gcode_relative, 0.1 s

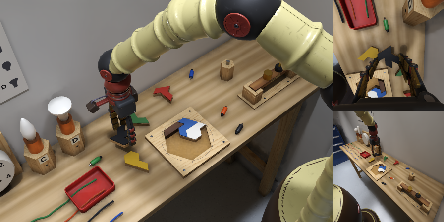R 492 438 71, 0 0 -100, 97 23 0, 66. Camera -242 534 1060, 60 -19 -78, -32 -95 -2

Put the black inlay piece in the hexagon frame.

G91 G1 X-11.7 Y-24.8 Z1.7 A0.1 B-0.1 C9.3 S56.9
